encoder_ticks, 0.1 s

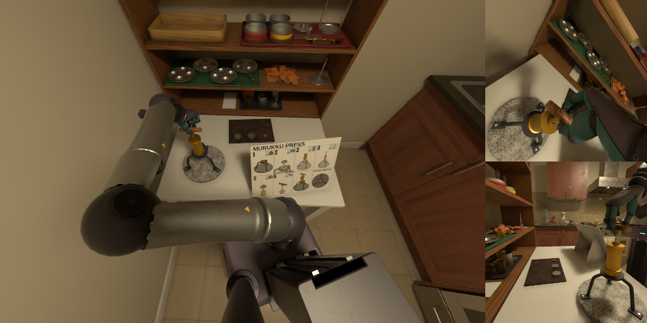R joints -80 54 -78 95 39 46 16, 542 198 292, -9 -9 -99, 95 -31 -6, 12, tips 16 32 124, 25 62 126, 6 57 125, -10 43 56, -22 42 51. Torso joints 725. Base. Camera 7 135 835, 49 -16 -85, -31 -95 0
1137,2667,1157,3133,2493,2571,2232,12,16,32,124,25,62,126,6,57,125,-10,43,56,-22,42,51,725,0,0,2048

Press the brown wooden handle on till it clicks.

1137,2681,1153,3133,2504,2575,2239,0,18,56,115,22,49,122,6,46,120,-10,44,56,-21,41,51,725,0,0,2048
